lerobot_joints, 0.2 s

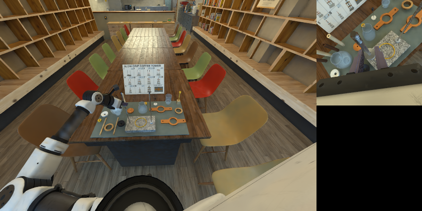R joints -65 76 82 106 91 59 15, 815 -14 975, 43 -54 -72, -79 -62 0, 27. Torso joints 671. Base. Head -22 44. Camera 246 -30 1466, 66 -26 -70, -37 -93 0
{"j1.pos": -64.7, "j2.pos": 76.1, "j3.pos": 81.6, "j4.pos": 105.7, "j5.pos": 90.9, "j6.pos": 58.8, "j7.pos": 15.2, "grip.pos": 24, "t1.pos": 671.4, "forward.pos": 0.0, "left.pos": 0.0, "turn_left.pos": 0.0, "pan.pos": -21.5, "tilt.pos": 44.4}

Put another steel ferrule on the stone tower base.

{"j1.pos": -65.3, "j2.pos": 73.3, "j3.pos": 84.9, "j4.pos": 105.2, "j5.pos": 93.6, "j6.pos": 56.5, "j7.pos": 16.6, "grip.pos": 0, "t1.pos": 671.4, "forward.pos": 0.0, "left.pos": 0.0, "turn_left.pos": 0.0, "pan.pos": -21.5, "tilt.pos": 44.4}
